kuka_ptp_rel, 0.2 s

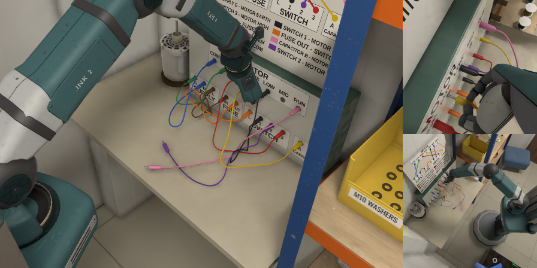R joints 24 53 82 26 112, 679 -254 978, 66 31 -68, -39 -63 -67, 0, tips 17 35 107, 18 55 110, 7 45 62. Torso joints 759. Base. Camera -258 -393 1717, 69 19 -70, 27 -96 1

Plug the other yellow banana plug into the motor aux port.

PTP_REL {A1 0.15, A2 0.22, A3 -0.28, A4 0.06, A5 -0.14}
GRIP(0.0)
SET_thumb({thumb_x -0.1, thumb_y 1.0, thumb_z -1.0})
SET_index({index_x 0.4, index_y -0.9, index_z -1.0})
